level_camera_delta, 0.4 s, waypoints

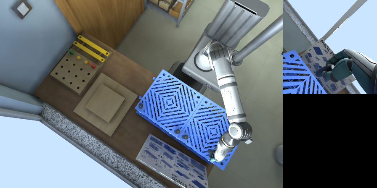R 341 898 -82, 0 100 1, -43 0 -90, 17, tips 13 24 104, 17 54 105, 3 54 104. Base. Camera 1264, 0 98 22, 100 1 0

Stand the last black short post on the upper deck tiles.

R580520440499463500484t501519493i499487495m500492497 B500500500
